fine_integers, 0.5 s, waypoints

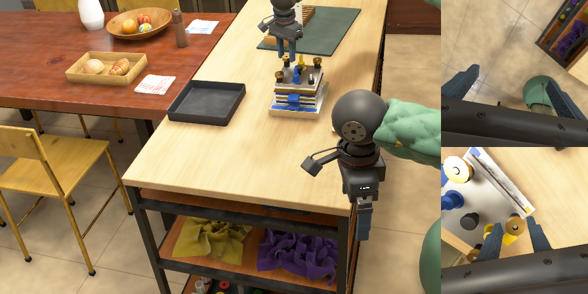R 730 -293 148, 0 0 -100, 66 -75 0, 40. L 692 560 261, 0 0 -100, 0 -100 0, 110. Base. Camera 859 1207 927, 8 -80 -60, -99 0 -13
72989,-29251,14770,29427,10997,-4,4001,69232,56001,26075,31401,15,-21,11000,0,0,0

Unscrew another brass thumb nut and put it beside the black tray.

72999,-29267,14743,29426,11011,-12,1,69253,55985,26073,31412,15,-7,11000,11,53,2
